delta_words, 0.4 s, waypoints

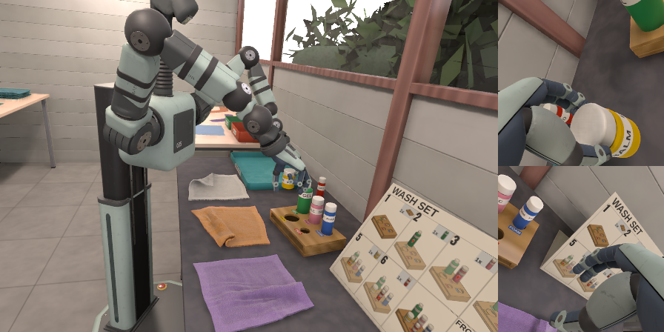R 129 323 734, 1 100 0, 100 -1 7, 49, tips 13 8 105, 20 70 105, 6 70 105, -8 34 55. L 212 457 1218, 0 100 0, -92 0 40, 43, tips 12 -9 104, 21 -64 105, 6 -64 105, -9 -35 49. Base. Camera 578, 3 34 94, 100 -8 0

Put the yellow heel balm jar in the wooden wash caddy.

R near 1 tipaway 0 open 1t500500500i500500500m500500500r500500500 L left 35 up 39 near 77 cw 7 close 15t501477496i498512498m500510497r500500499 B500500500
